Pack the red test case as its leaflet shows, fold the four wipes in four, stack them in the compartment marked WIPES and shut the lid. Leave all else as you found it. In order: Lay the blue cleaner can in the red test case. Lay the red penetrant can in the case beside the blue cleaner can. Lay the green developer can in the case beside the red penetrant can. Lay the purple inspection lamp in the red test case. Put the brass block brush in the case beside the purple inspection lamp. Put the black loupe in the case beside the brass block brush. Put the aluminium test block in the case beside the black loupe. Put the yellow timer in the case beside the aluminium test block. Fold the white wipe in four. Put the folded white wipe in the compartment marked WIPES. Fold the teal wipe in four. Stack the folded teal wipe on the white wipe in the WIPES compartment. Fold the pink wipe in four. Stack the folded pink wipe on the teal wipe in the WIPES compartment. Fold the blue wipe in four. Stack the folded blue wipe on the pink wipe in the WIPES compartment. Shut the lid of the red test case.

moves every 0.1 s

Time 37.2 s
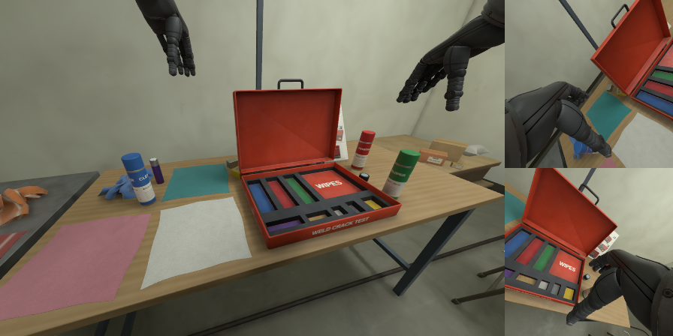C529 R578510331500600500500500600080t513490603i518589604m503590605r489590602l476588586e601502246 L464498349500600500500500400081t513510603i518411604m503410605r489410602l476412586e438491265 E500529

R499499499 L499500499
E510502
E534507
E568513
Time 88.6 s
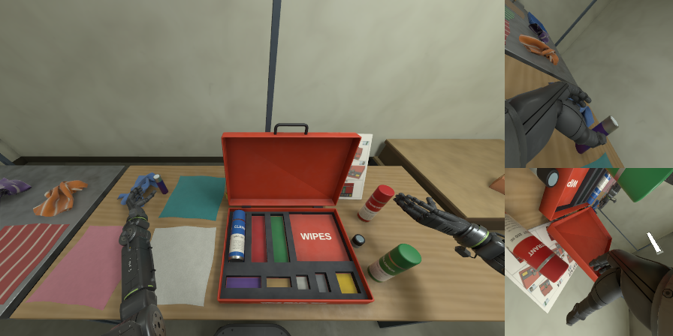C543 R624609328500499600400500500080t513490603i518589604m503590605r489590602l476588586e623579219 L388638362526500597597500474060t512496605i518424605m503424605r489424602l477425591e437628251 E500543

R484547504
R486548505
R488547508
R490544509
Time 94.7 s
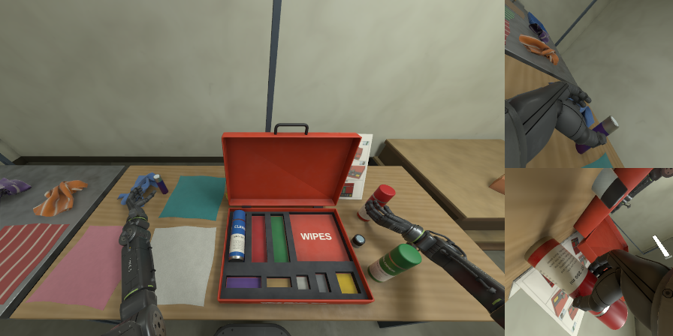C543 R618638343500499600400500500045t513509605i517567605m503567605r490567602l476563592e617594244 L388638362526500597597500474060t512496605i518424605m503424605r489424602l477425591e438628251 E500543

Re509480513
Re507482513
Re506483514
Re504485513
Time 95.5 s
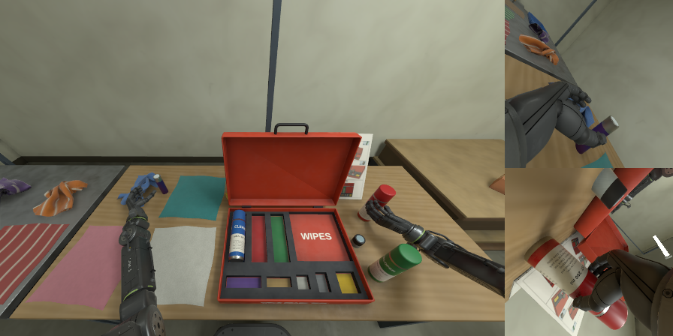C543 R619638343500499600400501500045t513509605i517567605m503567605r490567602l476563592e621582252 L388638362526500597597500474060t512496605i518424605m503424605r489424602l477425591e437628251 E500543

R499496499
R500487498
R499475498
R499463497t499538488m501488497r500495500
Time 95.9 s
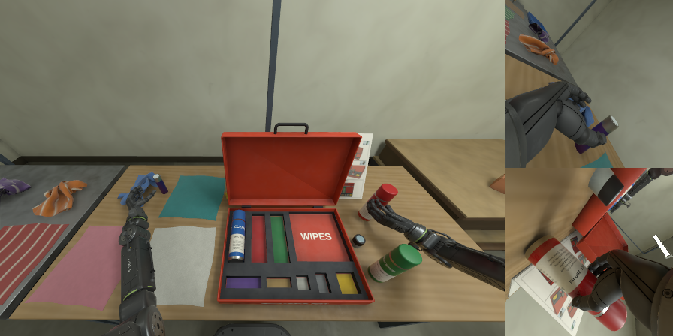C543 R619635342500500600400501500045t515509605i517567605m503567605r490566602l477562592e622578252 L388638361526500597597500474060t512496605i518424605m503424605r489424602l477425591e437628250 E500543

R498453496499500500500
R496448495498500500500
R493448493495499500500
R490453491492499500500
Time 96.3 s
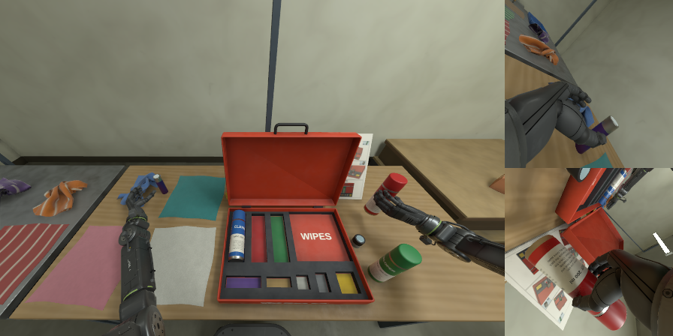C543 R618620342501503600400500501045t514509605i517567605m503567605r489566602l477562592e627566245 L388638361526500597597500474060t512496605i518424605m503424605r489424602l477425591e437628251 E500543

R486458489488499500500
R482462487484500500500
R479465486482499500500
R477468486481499500500
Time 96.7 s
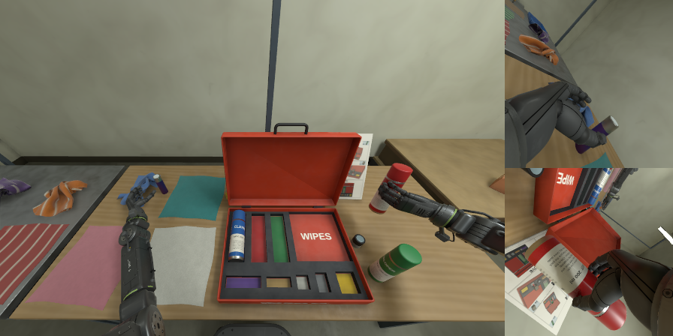C543 R613608338500519598400501500045t514509605i517567605m503567605r489566602l477562592e628555235 L388638361526500597597500474060t512496605i518424605m503424605r489424602l477425591e437628251 E500543

R475472486480499500500e500481479
R472478487480500500500t498538488r500494499
R469484488480500500500
R465491488480501501500
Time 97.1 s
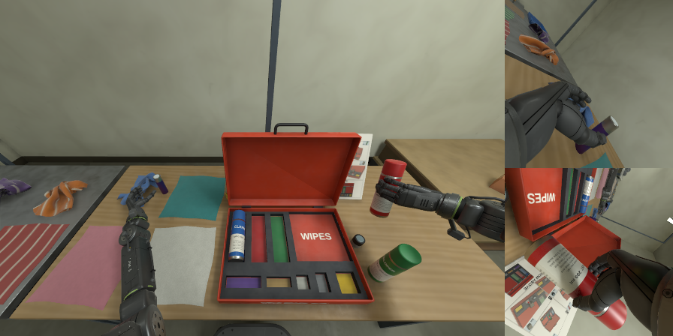C543 R604601334500541591400501500045t513509605i517567605m503567605r489566602l477562592e628549228 L388638361526500597597500474060t512496605i518424605m503424605r489424602l477425591e437628251 E500543

R461496489480500501500
R458500489480500501500
R457502489480500500500
R457503489480500500500
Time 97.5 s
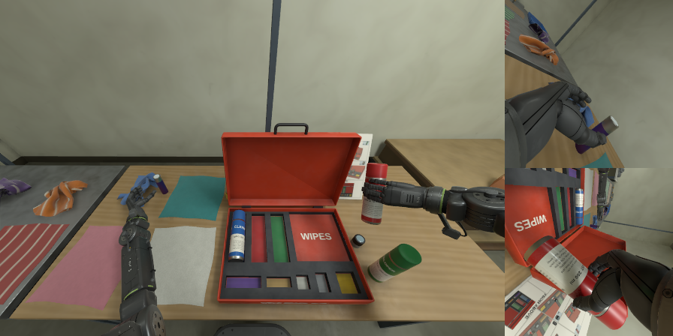C543 R592602330500561579400500500045t513509605i517567605m503567605r489566602l477562592e628544230 L388638361526500597597500474060t512496605i518424605m503424605r489424602l477425591e437628251 E500543

R457503489480500500500
R455503490480500501500
R453505491480500501500e502527522
R451507492481500501500
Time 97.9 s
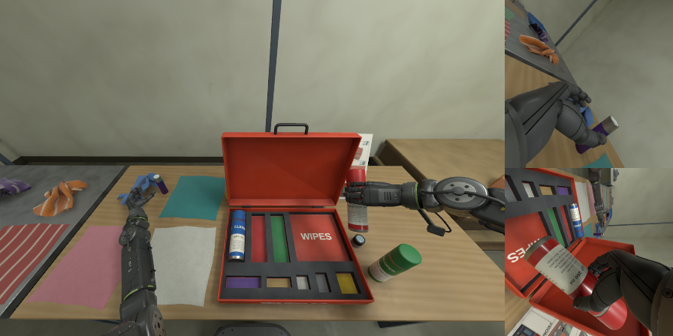C543 R577604326499577563400500499045t513509605i517567605m503567605r489566602l477562592e628545236 L388638361526500597597500474060t512496605i518424605m503424605r489424602l477425591e438628251 E500543

R451508494483501500500
R451510496484501500500
R450510497485502500500
R447511498485501500500
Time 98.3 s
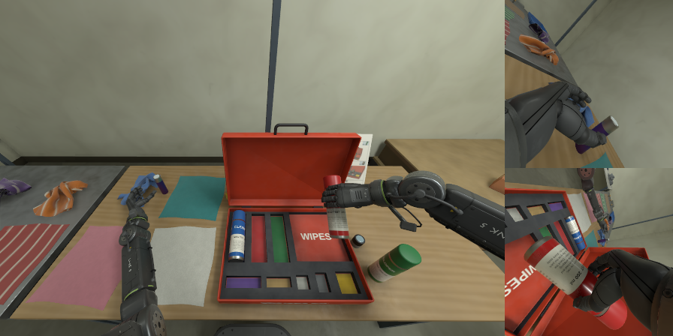C543 R561608324499588547400499499045t513509605i517567605m503567605r489566602l477562592e626570245 L388638361526500597597500474060t512496605i518424605m503424605r489424602l477425591e438628251 E500543

R444511497485501500500
R444511497485500500500
R444511496486500500500
R445512496485500500500e467524546
